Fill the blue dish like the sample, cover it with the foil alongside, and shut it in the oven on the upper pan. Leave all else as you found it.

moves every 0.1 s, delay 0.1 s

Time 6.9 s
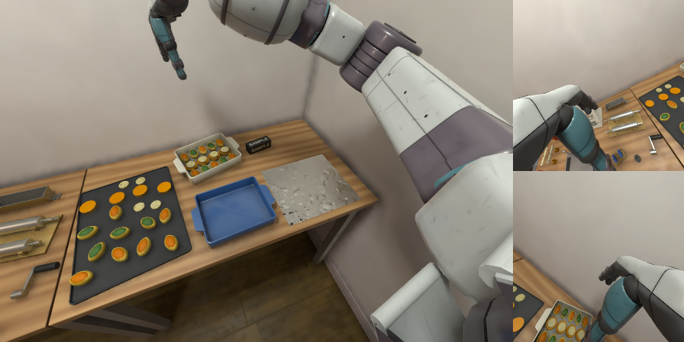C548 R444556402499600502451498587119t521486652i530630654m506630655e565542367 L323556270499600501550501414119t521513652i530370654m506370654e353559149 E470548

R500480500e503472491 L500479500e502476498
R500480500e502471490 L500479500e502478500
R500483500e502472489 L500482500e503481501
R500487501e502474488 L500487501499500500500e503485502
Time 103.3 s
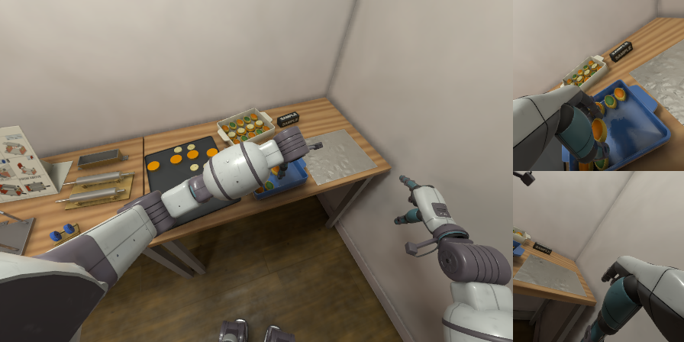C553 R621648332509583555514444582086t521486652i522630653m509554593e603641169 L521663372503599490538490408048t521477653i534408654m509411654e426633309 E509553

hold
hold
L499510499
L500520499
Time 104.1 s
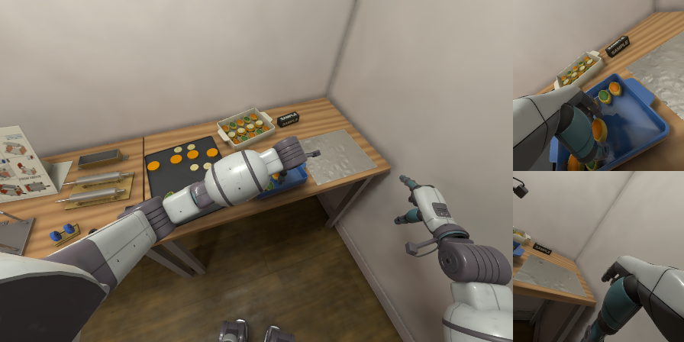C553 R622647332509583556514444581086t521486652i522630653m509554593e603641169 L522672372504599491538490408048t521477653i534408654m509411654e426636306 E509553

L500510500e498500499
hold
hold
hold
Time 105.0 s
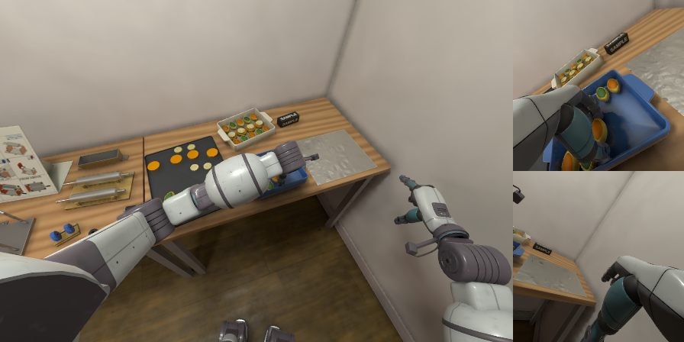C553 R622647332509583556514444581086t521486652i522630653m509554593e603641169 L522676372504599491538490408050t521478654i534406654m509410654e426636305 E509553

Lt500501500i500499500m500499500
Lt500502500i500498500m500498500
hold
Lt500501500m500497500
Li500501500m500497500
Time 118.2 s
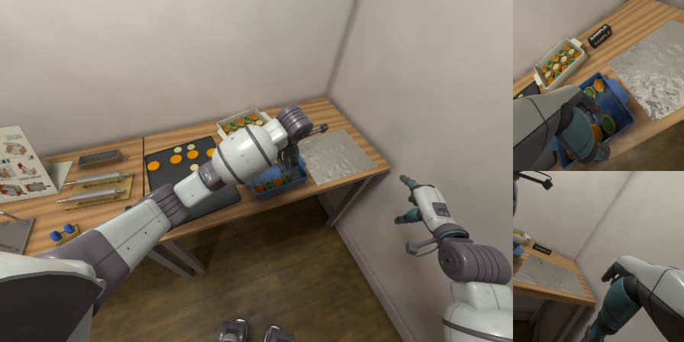C553 R621648332509583556514444581086t521486652i522630653m509554593e602641169 L531659367515591461529458414054t521480653i534405654m509405654e435631313 E509553

L454497485504517498500e443497486
L453500485504518497500
L453501484504518497500
L453501484504518497500
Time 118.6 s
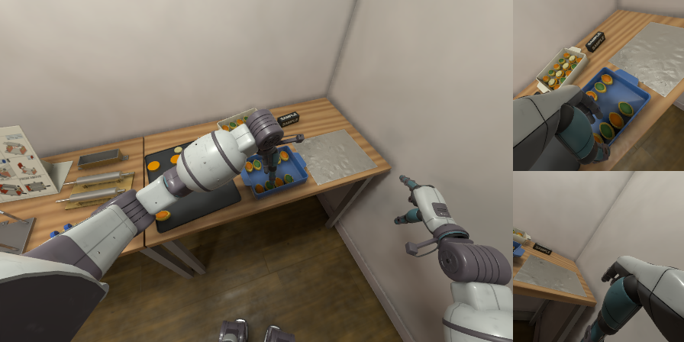C553 R622648332509583556514444581086t521486652i522630653m509554593e603641169 L512657361508593464505464407054t521480653i534405654m509405654e413630308 E509553

L453501484504518497500
L453501485504518497500
L453501485504517498500e445483469
L453501485504517498500e446479467
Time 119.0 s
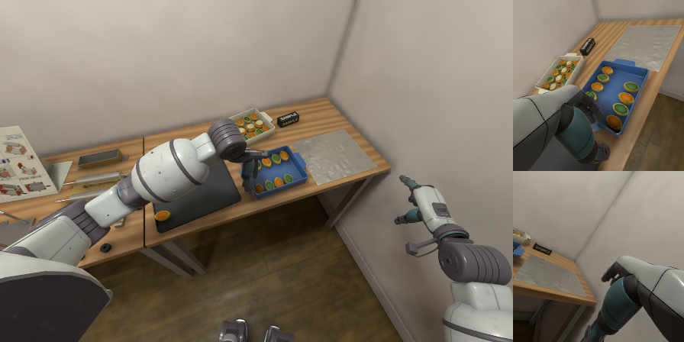C553 R622647332509583556514444581086t521486652i522630653m509554593e603641169 L492658354503595469479471407054t521480653i534405654m509405654e388624297 E509553

L453501484503518497500
L453501484504518497500
L453501484504517497500
L453502484504517497500
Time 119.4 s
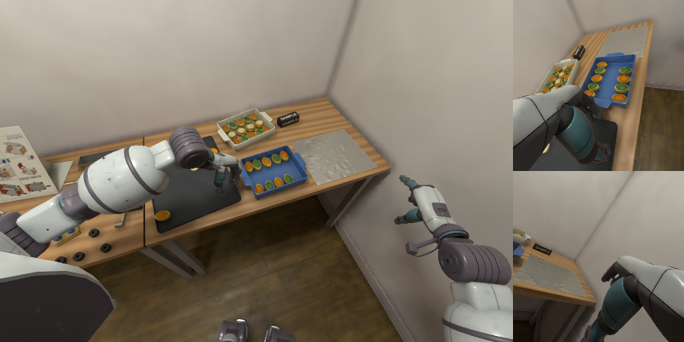C553 R622648332509583556514444581086t521486652i522630653m509554593e603641169 L472658348499597476454478414054t521480653i534405654m509405654e365613283 E509553

L453501485504518497500
L452501485504518498500
L452501485504517498500
L452501485504517497500
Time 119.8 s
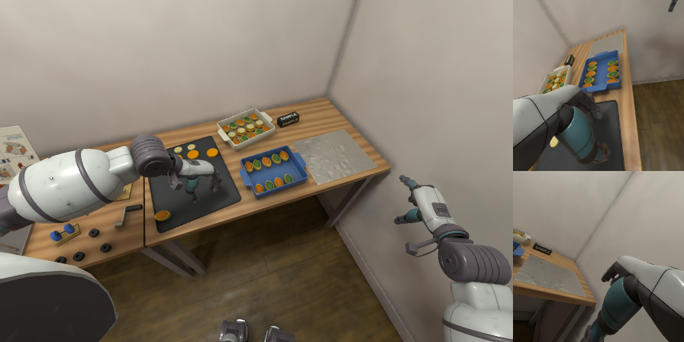C553 R622648332509583556514444581086t521486652i522630653m509554593e603641169 L453658341496598483433485428054t521480653i534405654m509405654e345592269 E509553

L452502484504518497500
L452502484504518497500
L454503484503517497500
L456505486503516497500
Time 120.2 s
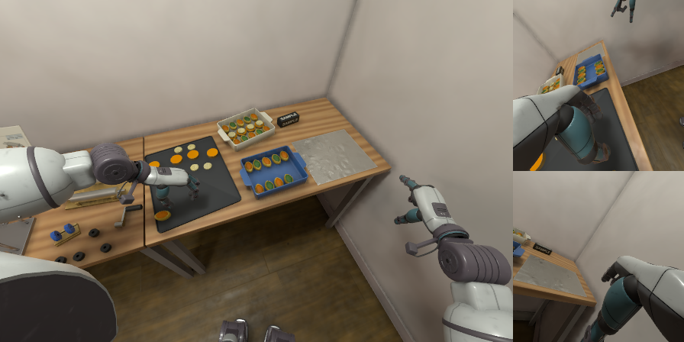C553 R622648332509583556514444581086t521486652i522630653m509554593e603641169 L433658335497600491416492447054t521480653i534405654m509404654e333563260 E509553

L459509487503516497500
L460514489504516498500
L462518489504516498500
L470517491503513498500
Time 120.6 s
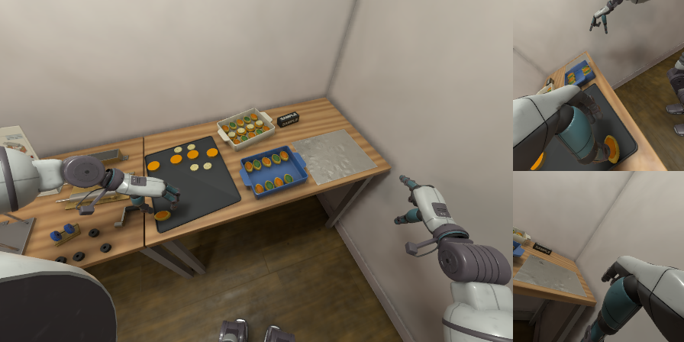C553 R622648332509583556514444581086t521486652i522630653m509554593e603641169 L416663330499600497405498468054t521480653i534405654m509404654e331542258 E509553

L479514493502509499500
L489508496501505500500
hold
hold
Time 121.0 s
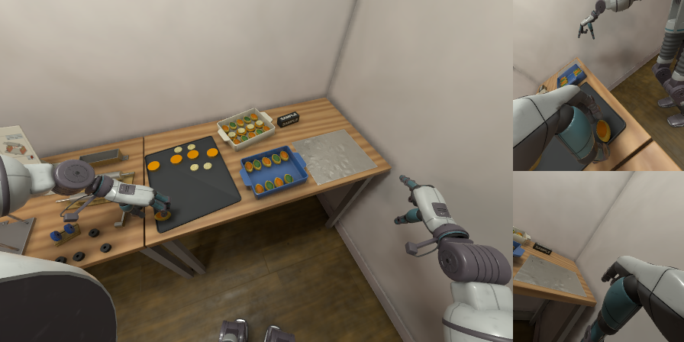C553 R622647332509583556514444581086t521486652i522630653m509554593e603641169 L408668327500600500402500479054t521480653i534405654m509404654e331540257 E509553

hold
L506506502t500501500i500498500m500499500
L511512504t500504500i500495500m500496500
L509517503
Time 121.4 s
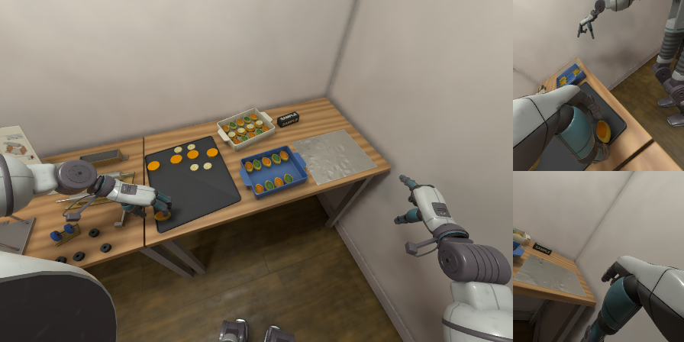C553 R622648332509583556514444581086t521486652i522630653m509554593e603641169 L410669328500600500402500479056t521480653i534404654m509404654e331541258 E509553

L504516502
L501516500t500501500
L500515500
L500509499
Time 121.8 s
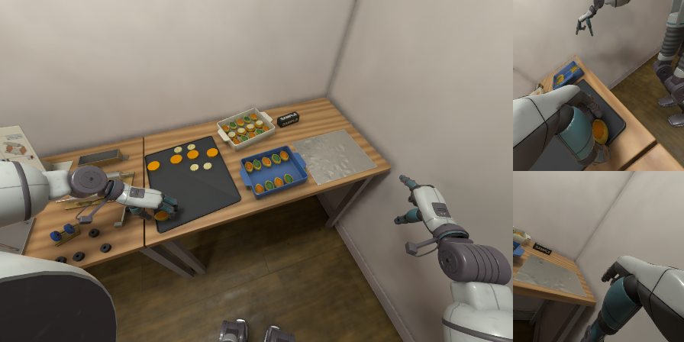C553 R622648332509583556514444581086t521486652i522630653m509554593e603641169 L412676328500600500402500479062t521483653i534401654m509401654e331550258 E509553

L500503500
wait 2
Lt500498500i499502500m500502500
Lt500495500i499505500m500505500
Lt500495500i500505500m500505500
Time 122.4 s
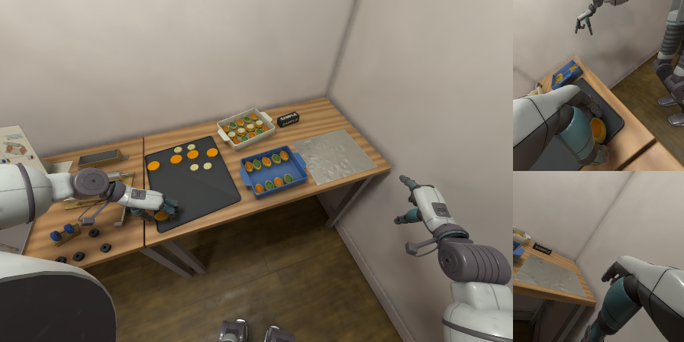C553 R622648332509583556514444581086t521486652i522630653m509554593e603641169 L412677328500600500402500479062t521483653i534401654m509401654e331553258 E509553

Lt500495500i500505500m500505500
Lt500496500i500505500m500501500
Lt500496500i500505500
Lt500496500i500499500m500499500
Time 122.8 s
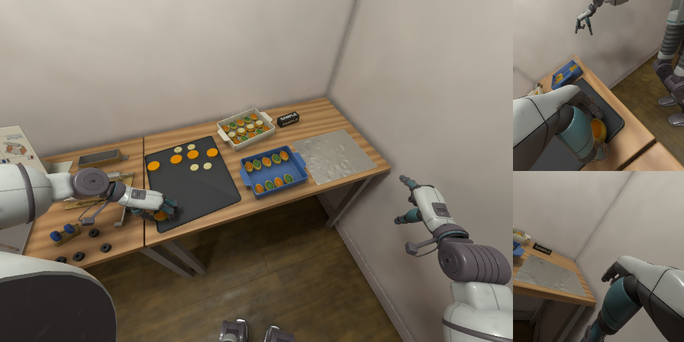C553 R622648332509583556514444581086t521486652i522630653m509554593e603641169 L412677328500600500402500479050t521477653i534407655m509405655e331553258 E509553

Lt500498500i500501500m500502500
L500498500t500496499m500503499
L500488500t500497499i500503499
L501475500t500496499i500504499m500504499
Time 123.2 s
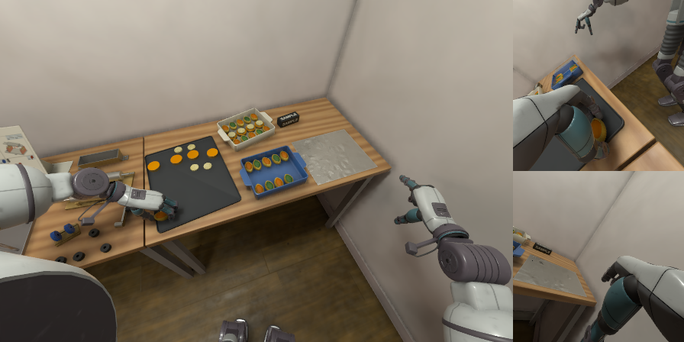C553 R622648332509583556514444581086t521486652i522630653m509554593e603641169 L412677328500600500402500479049t521476653i534407655m509406655e331552258 E509553

L504464501500499500500m500503500
L509460503500497500500
L522468509499492500500i499502500
L535480514499487500500
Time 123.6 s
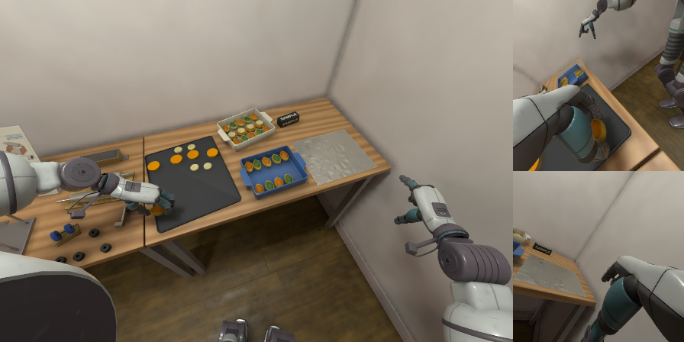C553 R622647332509583556514444581086t521486652i522630653m509554593e603641169 L413664329500600500403500477048t521476653i534408654m509407654e331541258 E509553

L542492516499484500500
L542496517499484500500
L544499517499483500500
L547499519499482500500
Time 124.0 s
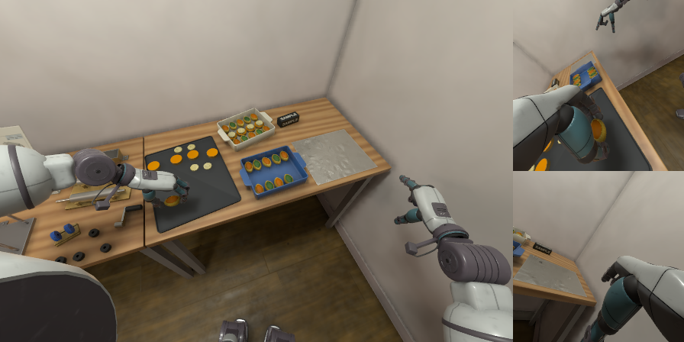C553 R622648332509583556514444581086t521486652i522630653m509554593e603641169 L429659335499600498410498457048t521476653i533408654m509407655e332553259 E509553

L549500520500481501500
L551500521500480501500e525574515
L551500521500480501500
L551499520500480500500
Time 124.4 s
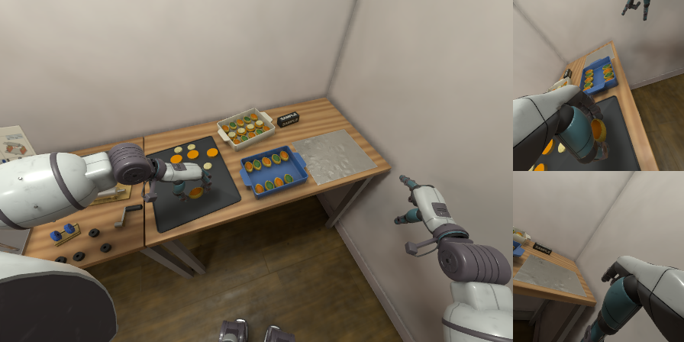C553 R622647332509583556514444581086t521486652i522630653m509554593e603641169 L449659343499600496424497435048t521476653i533408654m509407655e339582263 E509553

L551499520499481500500
L551500520499481501500
L552501519499481502500
L552501519499481501500
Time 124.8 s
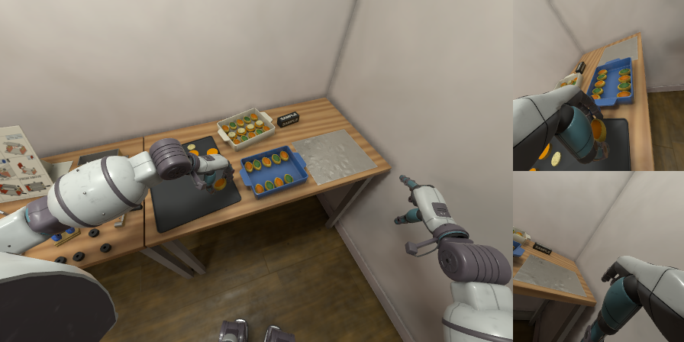C553 R622647332510583556514444581086t521486652i522630653m509554593e603641169 L470658352500600494446495416048t521476653i533408654m509407655e358611273 E509553

L552500519500481501500
L551501519499481501500
L552501518499481502500
L552501519499481502500
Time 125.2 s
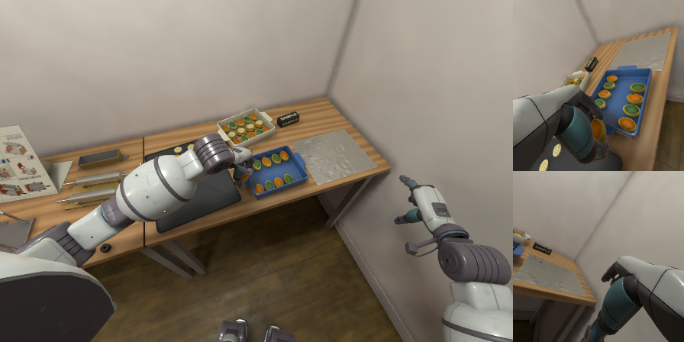C553 R622647332510583555514444582086t521486652i522630653m509554593e603641169 L491658361501600493471494404048t521476653i533408654m509407655e385631285 E509553

L552501519499481502500
L552501519499482501500
L552502518499482501500e569508523
L551502518499481501500e568503521
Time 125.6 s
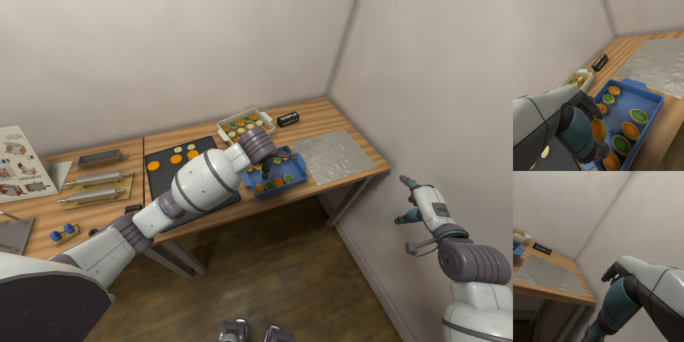C553 R621647332510583555514444582086t521486652i522630653m509554593e603641169 L512658369502600492499492400048t521476653i533408654m509407655e415640295 E509553

L550504519499482502500e568499518
L548507518499482502500e565497513
L542511514500484501500e555497508
L531512510500489501500
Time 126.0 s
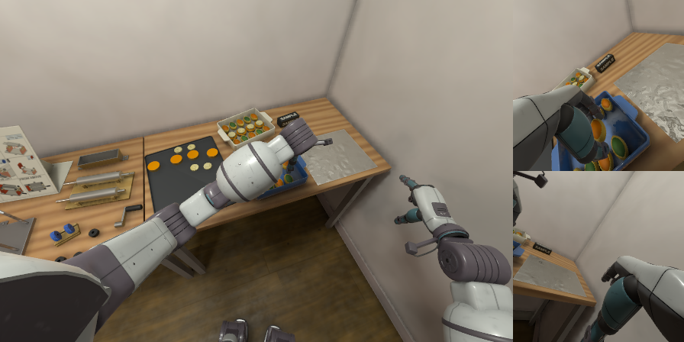C553 R622647332510583556514444581086t521486652i522630653m509554593e603641169 L533659378503599490526490404048t521476653i533408654m509407655e444640303 E509553

L519510506500493501500t501496500
hold
hold
L499501500
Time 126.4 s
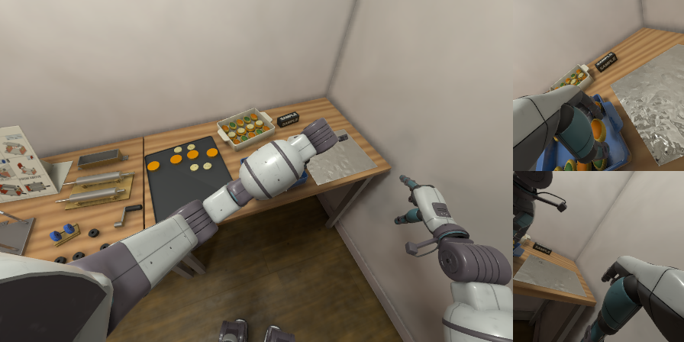C553 R621647332509583556514444581086t521486652i522630653m509554593e603641169 L542663380503599491538490408048t522476653i533408654m509407655e456639304 E509553

hold
L499504503500499500500
L496512510500496500500
L494519514500494499500
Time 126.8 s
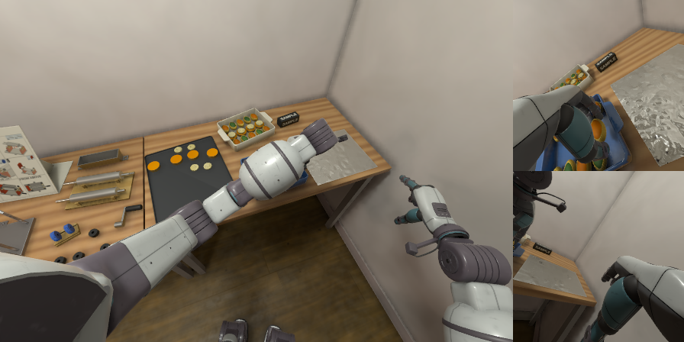C553 R622647332509583556514444581086t521486652i522630653m509554593e603641169 L542663381504600491538490408048t522476653i533408654m509407655e456639304 E509553

L495522511500495499500
L497521506
L499519502
L499514501
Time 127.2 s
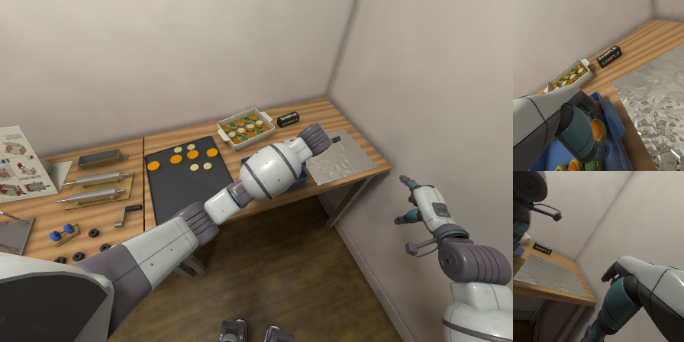C553 R622647332509583556514444582086t521486652i522630653m509554593e603641169 L540672385505599491544489411048t522476653i533408654m509407655e456640303 E509553

L500507500
hold
hold
hold
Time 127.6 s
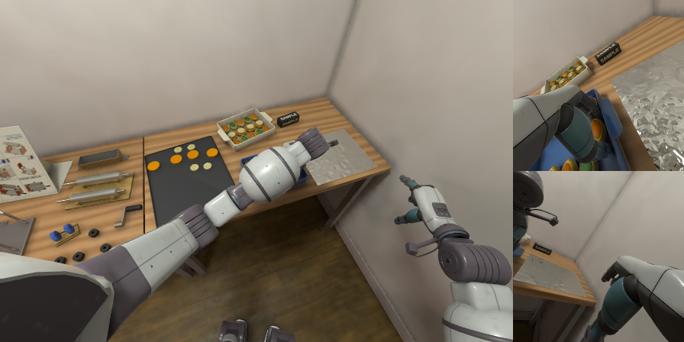C553 R622647332509583556514444581086t521486652i522630653m509554593e603641169 L540675386505599491544490411048t522476653i533408654m509407655e456641302 E509553

L501500497500502500500
L502499493500505501500e494499501
L503499491500506501500e493500501
L503499492500505500500
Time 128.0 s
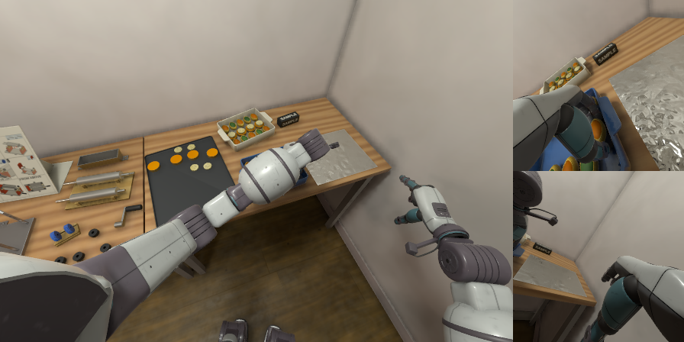C553 R622648332509583556514444581086t521486652i522630653m509554593e603641169 L540675384504600491540490409048t522476653i533408654m509407655e455641302 E509553

L503501491
L503500492
L503500495
hold
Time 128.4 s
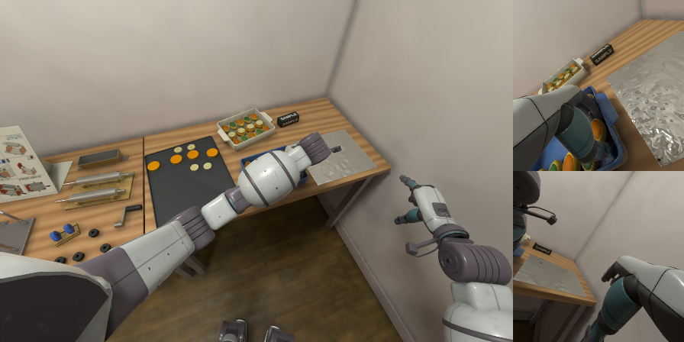C553 R622647332509583556514444581086t521486652i522630653m509554593e603641169 L542675380504600491537490408048t522476653i533408654m509407655e454642301 E509553

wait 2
Lt500498500i500501500m500501500
L500500500t500501500i500501500m500501500
Li500499500m500499500
hold
Lt500501500i500498500m500498500
Li500498500m500498500
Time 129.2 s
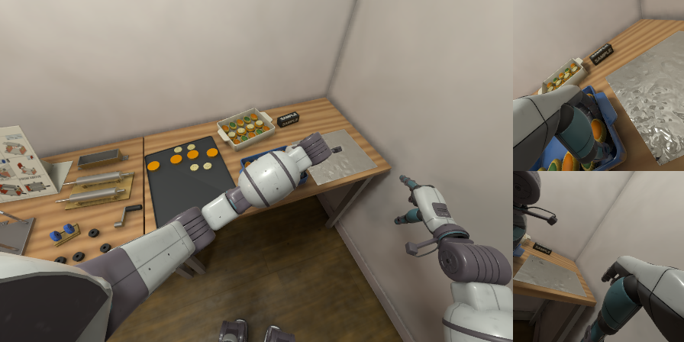C553 R622647332509583556514444581086t521486652i522630653m509554593e603641169 L542675380504600491537490408051t521478653i534407654m509406655e454642301 E509553

hold
Lt500501500
L500496500497500499500
L500487500491500496500
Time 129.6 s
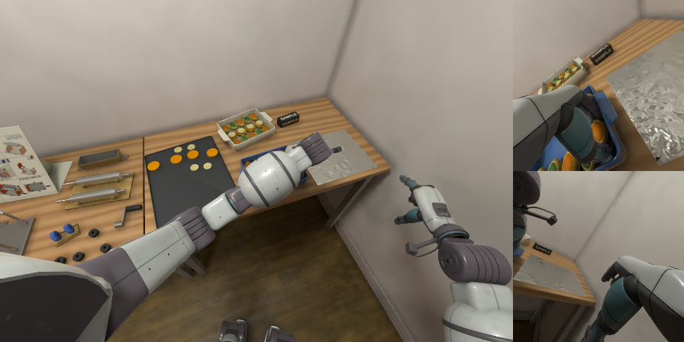C553 R622647332509583556514444581086t521486652i522630653m509554593e603641169 L542675380504599491537490408053t521479653i534405654m509404655e454642301 E509553

L500483499487500494500e504491511
L501486496485500494500e500488516
L502492494484500494500e497488517
L503495492485500494500e496489516
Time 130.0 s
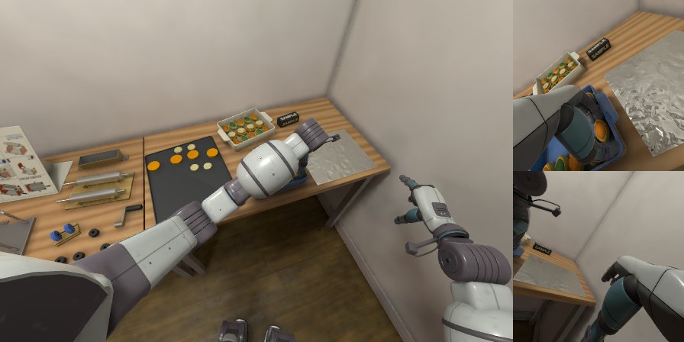C553 R622648332509583556514444581086t521486652i522630653m509554593e603641169 L543670379512595472536470411054t521479653i534405654m509404655e455638306 E509553

L504496491488500496500e495490512
L504498490e495494508
L503500490e494497504
L502500493e493497504
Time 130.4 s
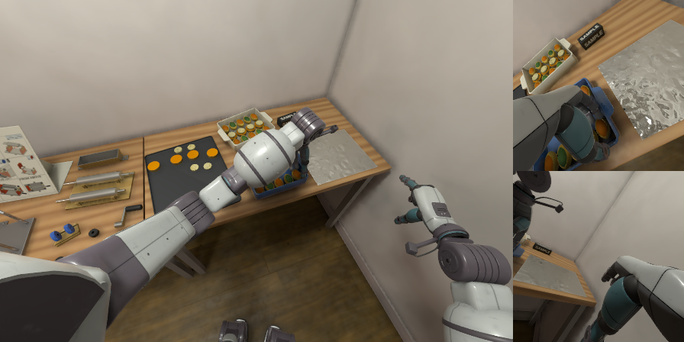C553 R622647332509583556514444581086t521486652i522630653m509554593e603641169 L544668375516590460534457416054t521479653i534405654m509404655e453635309 E509553

L501491498e491490512
L500481499e487482521
L492474502502500501500e475474528
L477472506507500503500e461468529
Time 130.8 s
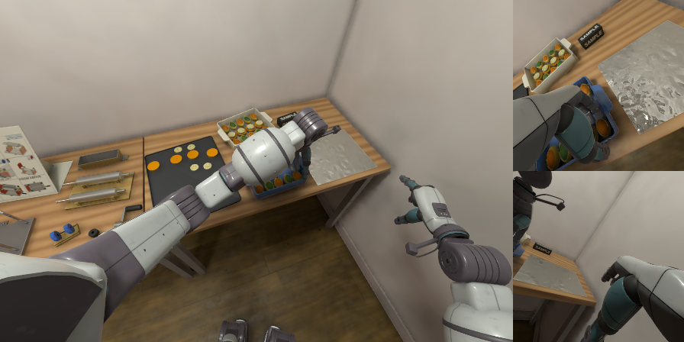C553 R621647332509583556514444581086t521486652i522630653m509554593e603641169 L545665372516590460534457416054t521479653i534405654m509404655e449631314 E509553

L462479509512500505500e453475519
L452488511516500506500e451486506
L449496511517500506500e451493497
L449498511517500507500e452493494
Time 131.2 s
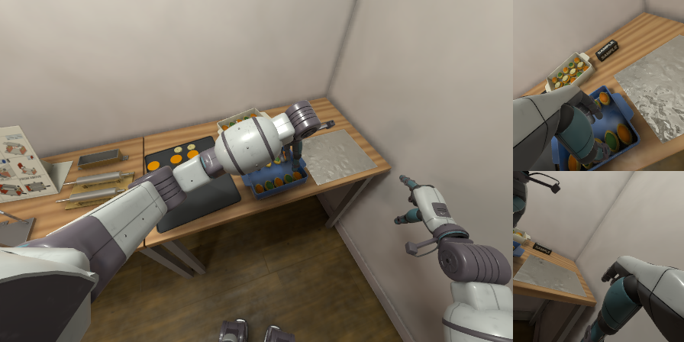C553 R622648332509583556514444581086t521486652i522630653m509554593e603641169 L531656377510596476536474411054t521479653i534405654m509404655e432621322 E509553

L456498510515500506500
L465500508511500505500
L477500505507500504500
L490499503
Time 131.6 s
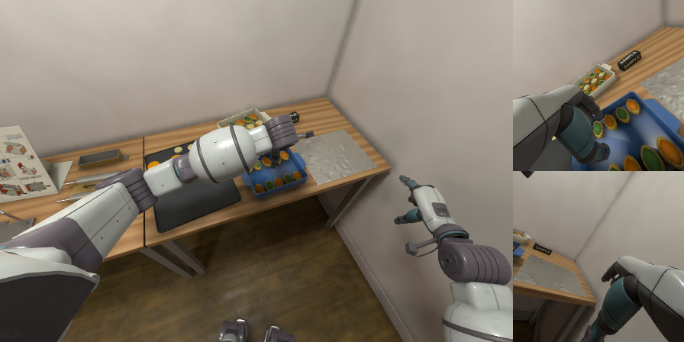C553 R622648332509583556514444581086t521486652i522630653m509554593e603641169 L512656381502600497537496407054t521479653i534405654m509404655e415619319 E509553

hold
L501500500500500500500
hold
L500500500t500501500i500498501m500501499
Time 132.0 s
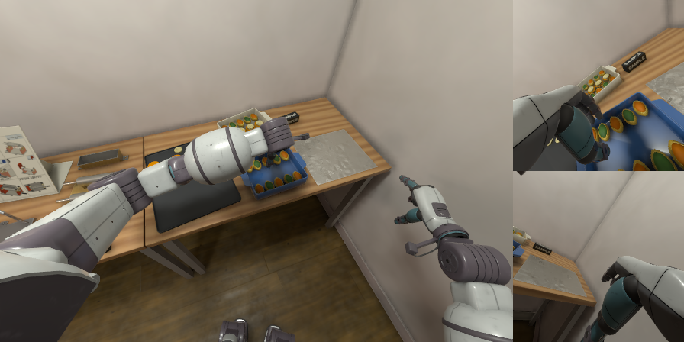C553 R621648332509583556514444581086t521486652i522630653m509554593e603641169 L509656382500600500537500407054t521479653i534405654m509404655e412619319 E509553

Lt500508501i498489502m499513494
Lt500521501i494482501m498531475
Lt500527499i492476499m499538452
Lt501524498i492480498m500523455
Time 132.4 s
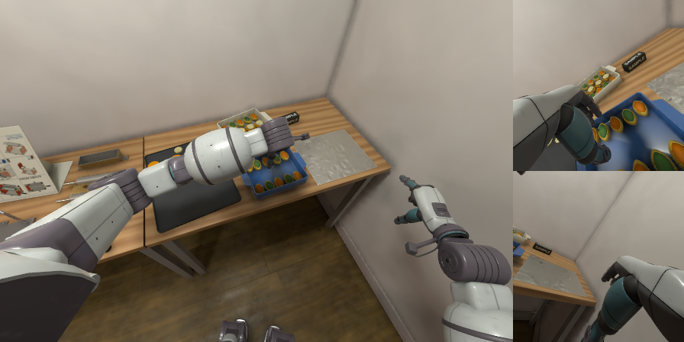C553 R622648332509583556514444581086t521486652i522630653m509554593e603641169 L509656382500600500537500407060t521488655i531394656m508421645e412619319 E509553

Lt500516498i493485497m501509471
Li496493498m501501487
Lm501501493
Lm500500496
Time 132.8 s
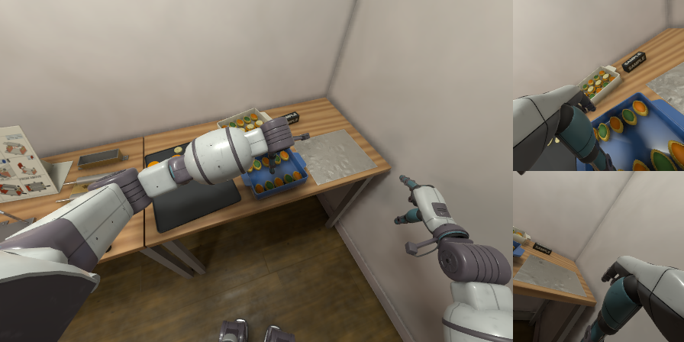C553 R622648332509583556514444581086t521486652i522630653m509554593e603641169 L509656382500600500537500407084t521513652i522372653m508446597e412619319 E509553

L493500502500502500500t500496501i500504501m500500498
L480501505500507500500t500493502i500507502
L464502509500511500500t500490501i500509501e456485491
L454502511500514500500t500490500i500510500e444479487
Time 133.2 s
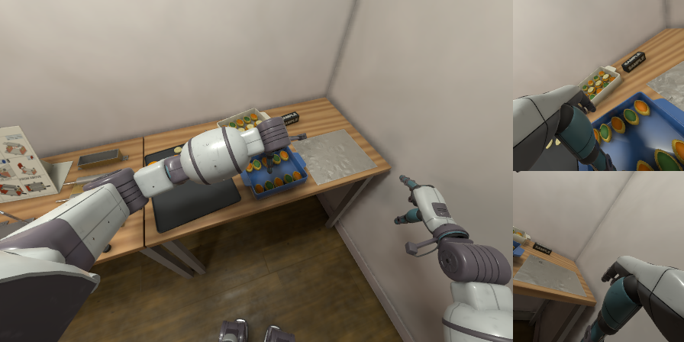C553 R621648332509583556514444581086t521486652i522630653m509554593e602641169 L506656383500600500533500406080t521510653i522375654m508445593e408618318 E509553

L448501513500516499500t500489500i500510500e440476483
L447502513500517499500t500490500i500510500e440475478
L447502513500518499500t500490500i500510500e443473477
L447501513500518499500t500489500i500510500e448470476
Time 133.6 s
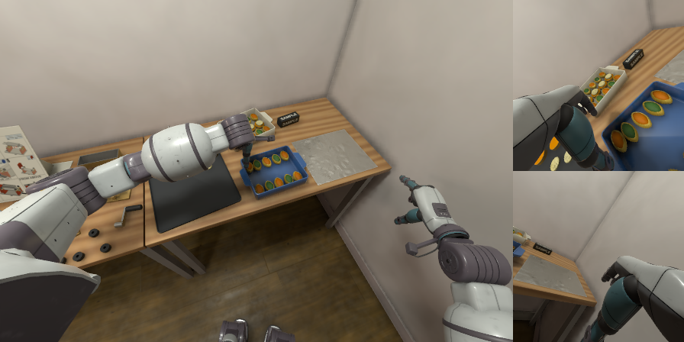C553 R622647332509583556514444581086t521486652i522630653m509554593e603641169 L486657388500600500512500401059t522497653i522389655m508445593e385608311 E509553

L447503513500517499500t500490500i500505500e452469475
L446502514500517499500t500497500i500505500
L446503513500517499500t500497500
L446503513500517499500t500500499m500500499
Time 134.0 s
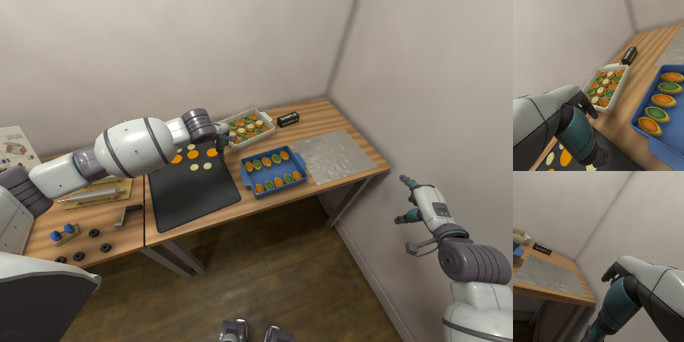C553 R622647332509583556514443581086t521486652i522630653m509554593e603641169 L464658393500600500486500401043t522485653i522398655m508445593e365596302 E509553

L448503513500517499500t500496500i500504500m500500496
L448506513500517500500t500499500i500501500m500501500
L449512513500517500500m500500501e482476488
L453517512500517499500m500500502
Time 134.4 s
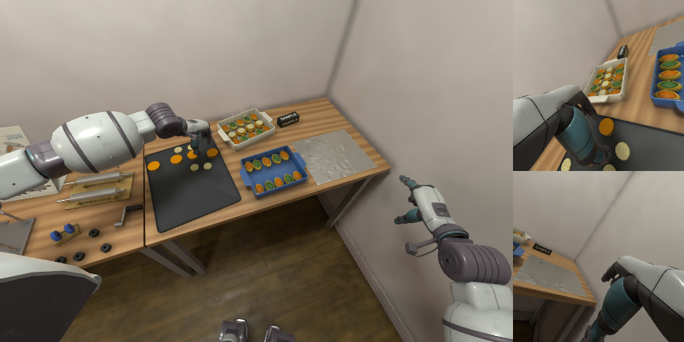C553 R622648332509583556514444581086t521486652i522630653m509554593e603641169 L442659399499600500462500407039t522483653i522402655m508446591e354585293 E509553

L461518510500514499500
L472516507500510500500
L484510504500506500500
L494504502500503500500
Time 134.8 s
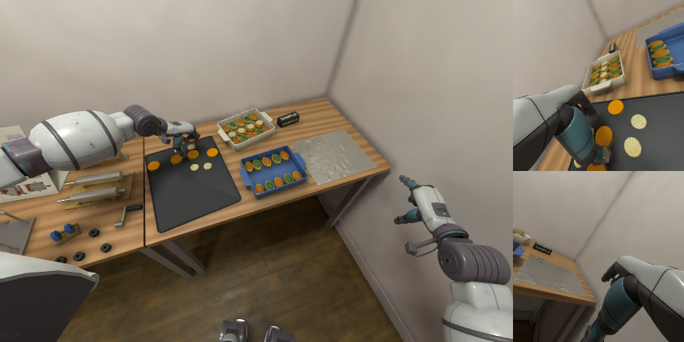C553 R622648332509583556514444581086t521486652i522630653m509554593e603641169 L426666403500600500444500417040t522484653i522401655m508446593e350580291 E509553

hold
hold
hold
L503507504
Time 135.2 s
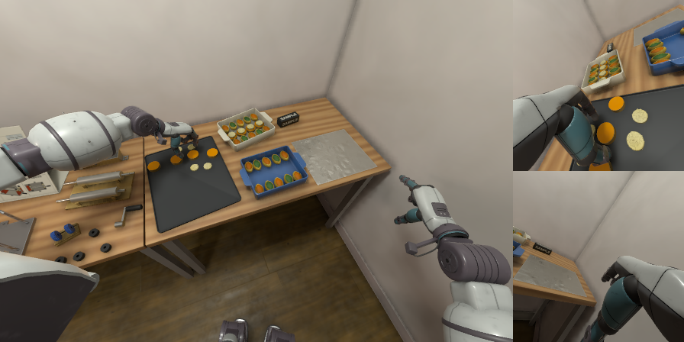C553 R622648332509583556514444581086t521486652i522630653m509554593e603641169 L424667403500600500442500418040t522484653i522401655m508446593e350580291 E509553

L506513507
L506517506
L503516503
L500516501
